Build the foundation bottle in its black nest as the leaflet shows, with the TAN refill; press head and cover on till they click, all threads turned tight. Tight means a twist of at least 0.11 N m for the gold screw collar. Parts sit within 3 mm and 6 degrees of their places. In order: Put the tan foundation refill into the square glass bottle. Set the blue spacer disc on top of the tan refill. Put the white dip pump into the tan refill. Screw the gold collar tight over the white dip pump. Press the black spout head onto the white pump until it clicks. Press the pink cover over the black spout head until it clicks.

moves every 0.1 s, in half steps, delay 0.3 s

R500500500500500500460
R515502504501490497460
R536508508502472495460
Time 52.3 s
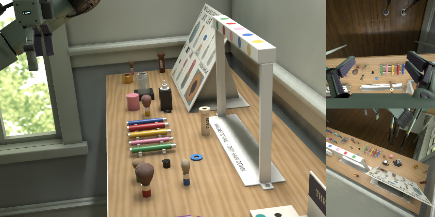C521 R424561503500600500495500600120e438533586

R563512513501448488460
R582516518502428484460
R595520521501416478460e475476522
R599522521500412470462e488488512
R601524520495412465500e489490509
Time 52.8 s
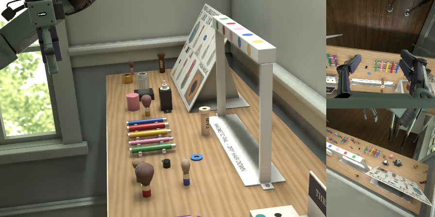C521 R433563505505600502470500595093e436531589

R599524519491414465500e502504504
R599526521487414462500e502506504
R599528519484416459500e512518501
R599530519479418457500e513524501
R598530518475420459500e513520499
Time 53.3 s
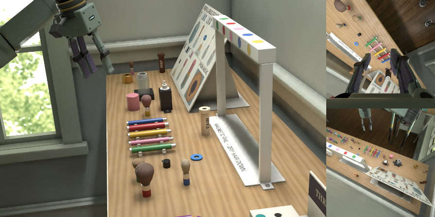C521 R458569511526596511414518548050e432528592

R598534518471422456500e506512499
R593536517468426453500e507510497
R592540516463426451500e512518497
R590540515458430451500e515526495
R585542514456432450500e520536495
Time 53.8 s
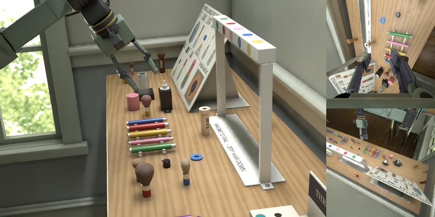C521 R483577516549585520418553476050e435532592

R582544516453436449500
R580544517448438449500
R578544518446442448500
R572540518443444451500
R570538519440448454500e517556503
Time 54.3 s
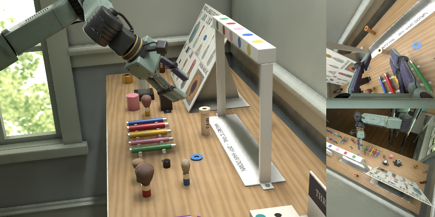C521 R505587521568568528476556420050e439539591

R566532521443456462500e513554505
R562528521455468472500e510550507
R559526520471480484500e508542503
R559522520488492492500e504524500
R556518517
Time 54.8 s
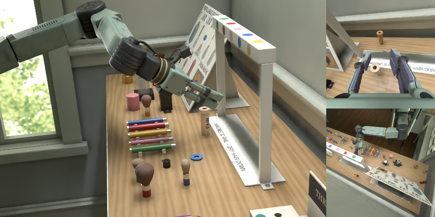C521 R523597526578554532531510406050e444553591

R551514517
R549512516
R545510517
R542508516
R538506516
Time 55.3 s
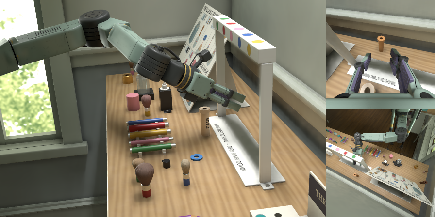C521 R537601532579553532538500407050e445560591

R534504513
R531504510
R520502506
R508500503
hold
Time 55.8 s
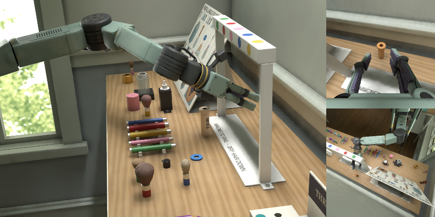C521 R548603536579553532537500407050e446562589

hold
R503502501500500500492
R515504504
R528508509
R536510512
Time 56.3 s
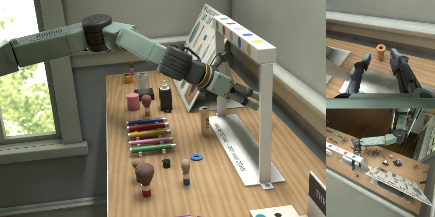C521 R549603536579553532537500407050e447563589

R534510513
R532506512
R526502510
R516500506
hold
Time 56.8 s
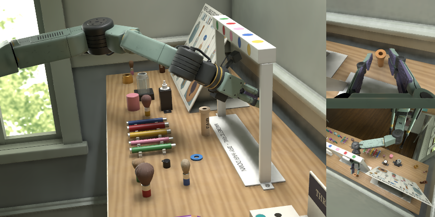C521 R557605539578553532537500407042e448565586

hold
R498500501500500500483
hold
R500500500
hold
hold
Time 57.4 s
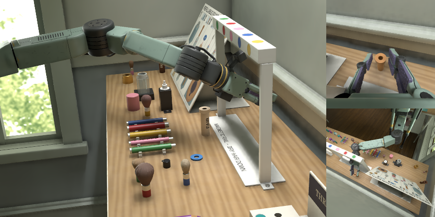C521 R559606540579553532537500407042e448566585

hold
hold
R500500500500500500495
hold
hold
hold
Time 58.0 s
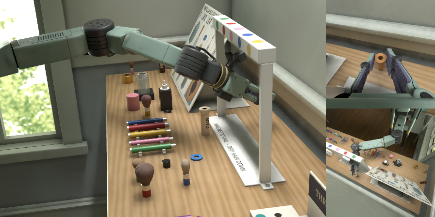C521 R559606540579553532537500407029e448566585

hold
R496492500
R488484499
R479482498
R471488498
R459494496
R453494497
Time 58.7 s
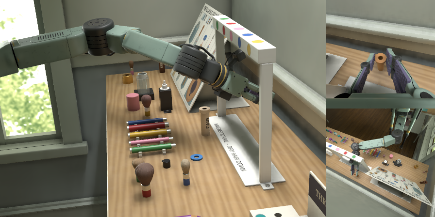C521 R558604540579553532537500407029e448565586

R448490497
R445484499
R445472500
R446462502e483466525
R446452502
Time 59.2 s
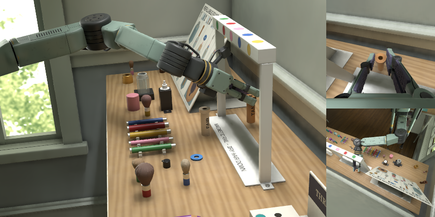C521 R548602539579553531537500407029e445562592

R447446508
R443440515
R440440522
R433440532
R426444544500498500500
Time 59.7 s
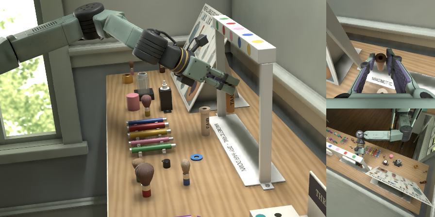C521 R534592540579553531537500407029e441555599

R421450557500494500500
R421460568500486500500
R423472578501478502500
R428482583501472502500
R430488588500468500500
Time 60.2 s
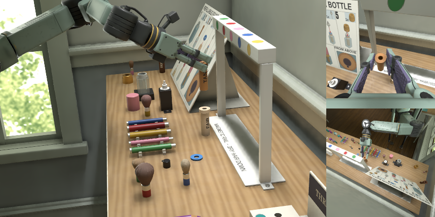C521 R516577549579553532538500407029e430546611

R433492591500468500500
R433496596501466502500
R438498596501466502500
R442502596500468500500
R444504600500468500500
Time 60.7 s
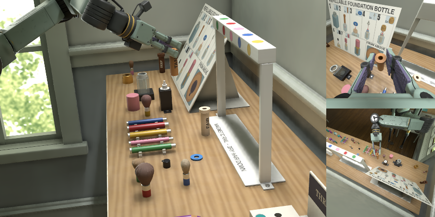C521 R497573569570553549557500418029e418542622

R448506600500474500500
R454506597501482502500e419488540
R461508590500490500500e409474532
R465512579e413486530
R475522562498498501500e435508527
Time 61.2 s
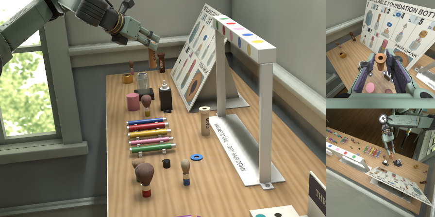C521 R482573594555553565577500436029e404542633

R485530544e457518521
R492534526e480518513
R496532511
R499520503
hold
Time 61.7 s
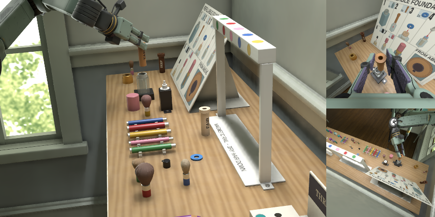C521 R474578612551553567580500440029e385541640

hold
hold
R497504499
R496510500
R496514500
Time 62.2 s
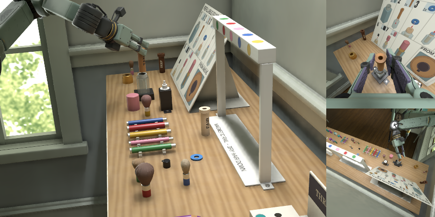C521 R474582614551553567580500440029e384544641

R498514501
R500514500
R502514499
hold
R500504500
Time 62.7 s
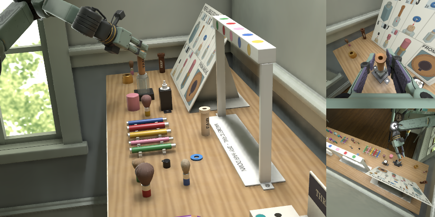C521 R473585614551553567580500440029e384545642

hold
hold
R500514500
R500528500
R502536499
R502536499
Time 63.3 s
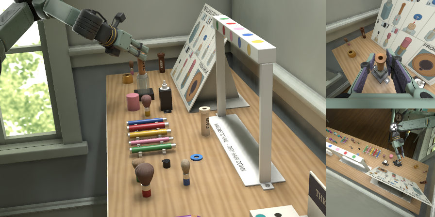C521 R473586614551553567580500440029e385545642

R500540500
R500542500
R500534500
R499524498
R500512500
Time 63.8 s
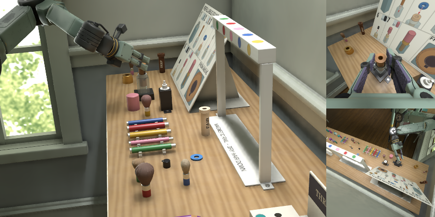C521 R473596614551553568580500440029e387549642

R500506500
hold
R500500500
R500500500500500500511
hold
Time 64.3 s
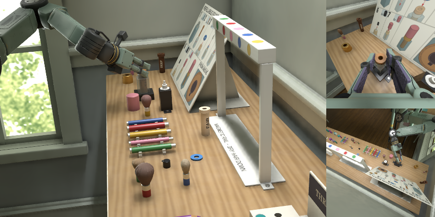C521 R474600614551553567580500440029e388552643

hold
hold
R500496500
R500478496
R500458489
R507446471499500503500
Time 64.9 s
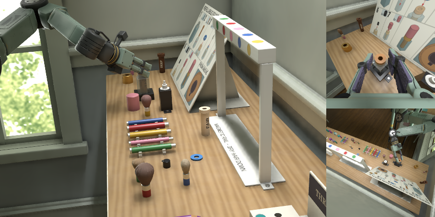C521 R474600614551553567580500440040e388552643

R516446451495500504510
R526456425489500509500
R529472408484500514500e575464453
R533484398479500516500e579456441
R534490395475500518500e577472442
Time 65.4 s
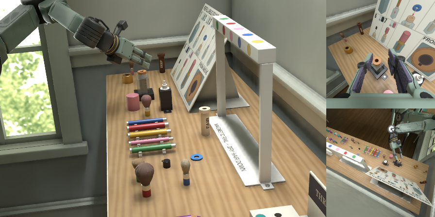C521 R475590608551555566580500439041e392548640

R534496395471500519500
R534500395472500521500
R534500395472500521500
R531502398474500520500e557486437
R532502396473502519500e552484435
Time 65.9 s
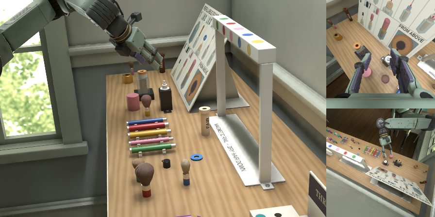C521 R483586583541573554580500440050e412542627

R533500398473502519500
R535504397473500519500
R535508397473500519500
R534510395473500519500
R533510398473500519500
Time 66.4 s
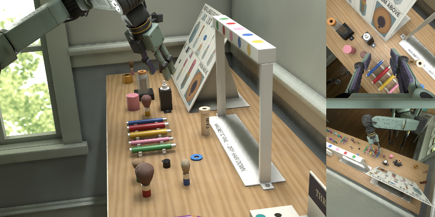C521 R492586556526590535580501440050e428541611

R533512398473500519500
R533518398473502519500e538522424
R533522398478500514500e530514421
R530528401484500509500e528514415
R528542402491500504500e522522418
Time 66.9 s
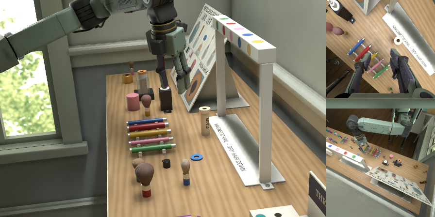C521 R501588529509599513580501440050e442547592

R525556414
R520568436
R513574461499500498500
R507570482
R505560491
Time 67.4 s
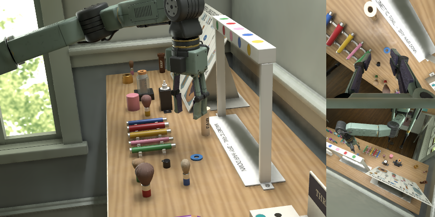C521 R508598504499600500580501440050e449553570

R501548497
R500540500
R501524502
hold
hold
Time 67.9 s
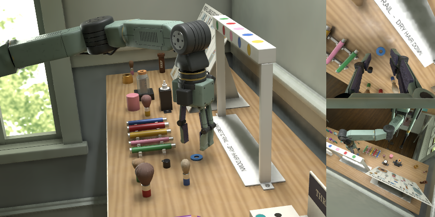C521 R510614498500600500580500440050e451561566

hold
R500510500500500500490
R501522502
R501528502
R500522500
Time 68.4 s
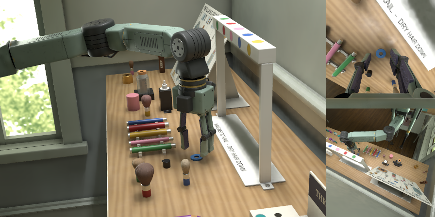C521 R510617498500600500580500440050e451562567

R500512500
hold
hold
R500500500500500500485
hold
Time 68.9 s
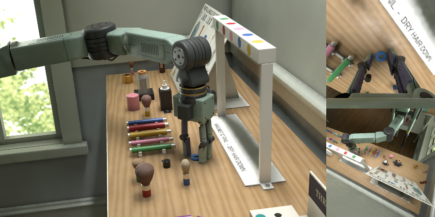C521 R510622498500600500580500440040e452565567

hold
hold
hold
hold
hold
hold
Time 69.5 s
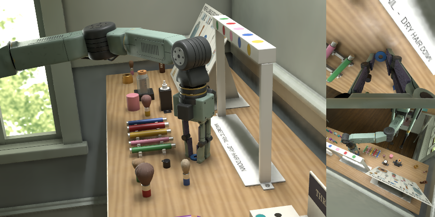C521 R510622498500600500580500440029e452565567

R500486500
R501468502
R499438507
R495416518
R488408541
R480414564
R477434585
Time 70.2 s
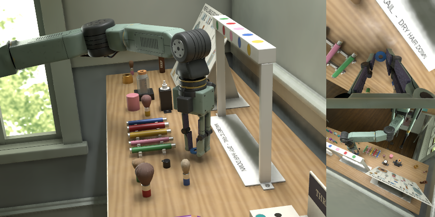C521 R510616499500600500580500440029e451561567

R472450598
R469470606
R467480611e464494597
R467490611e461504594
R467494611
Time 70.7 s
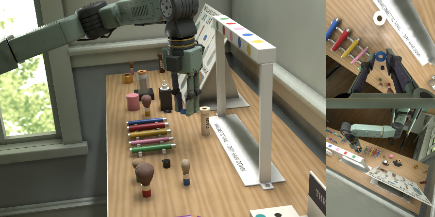C521 R505596516501600500580499440029e446551583

R467496613
R467494613
R467494613
R467494613e432490574
R466494616e426474566
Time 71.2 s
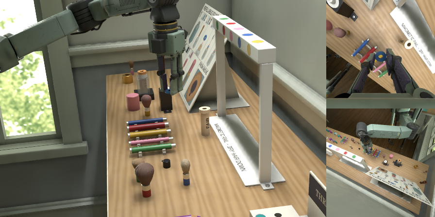C521 R496593544501600500580499440029e434550608

R467492613e428480559
R467494611e430498555
R467496611e433508552
R467496611e434508547
R468496609e435506540
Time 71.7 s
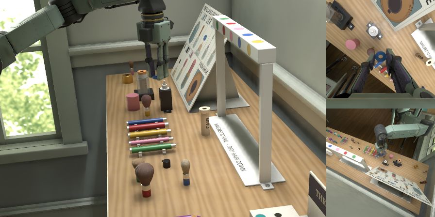C521 R488591573501600500580499440029e416547626

R468500611e435506536
R469506606e432490528
R474516584e447488519
R481526561e461500515
R491528535
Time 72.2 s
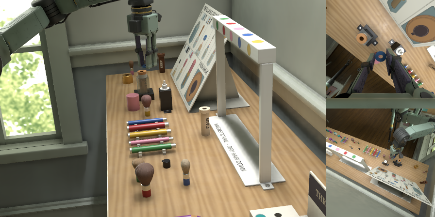C521 R479590602500600500580499440029e399550638

R497522512
R500512500
hold
hold
hold
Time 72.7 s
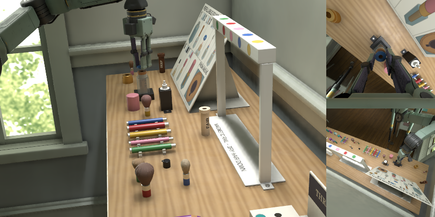C521 R475595615500600500580500440029e390550642

R500504500
R500508500
R500512500
R500514500
hold
hold
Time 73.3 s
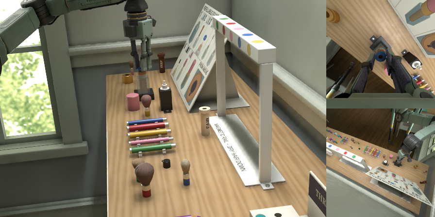C521 R475597615500600500580500440029e390550642

hold
R500502500500500500510
R500502500500500500508
hold
hold
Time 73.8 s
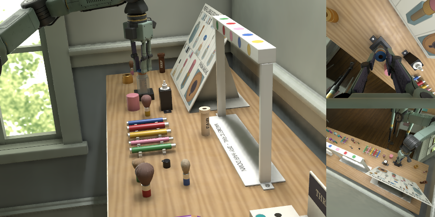C521 R475598615500600500580500440029e390551642

R500492500
R500478500
R504466494
R511462484
R522468466
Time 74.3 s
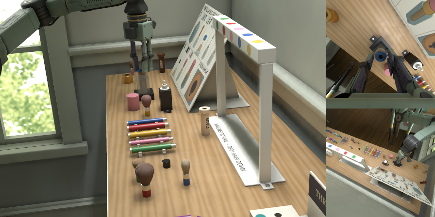C521 R475598615500600500580500440037e390551642

R535474445
R545484425
R551492418
R550500421
R551506423
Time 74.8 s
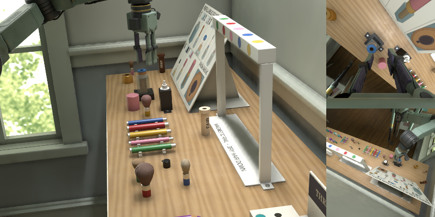C521 R480590607500600500580500440037e395546639

R540518438
R528528455
R515532476
R507530490
R502522499
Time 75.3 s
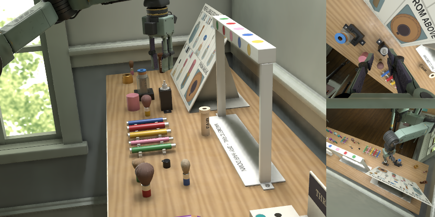C521 R492591588500600500580500440037e412545629

R498512501
hold
hold
hold
R500518500500500500490
